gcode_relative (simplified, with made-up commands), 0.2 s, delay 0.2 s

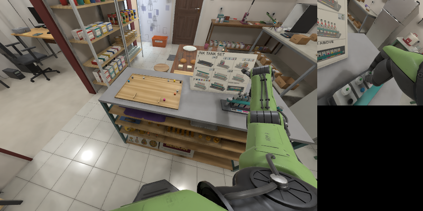R 497 -719 119, 2 -9 -100, 6 -99 9, 1, tips 14 36 124, 16 59 125, 7 45 63, -10 43 56. Base. Camera 124 -13 585, 65 -14 -75, -21 -98 0

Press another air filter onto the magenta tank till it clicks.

G91 G1 X0.4 Y-0.4 Z8.5 A0.0 B0.0 C0.0 S0.0
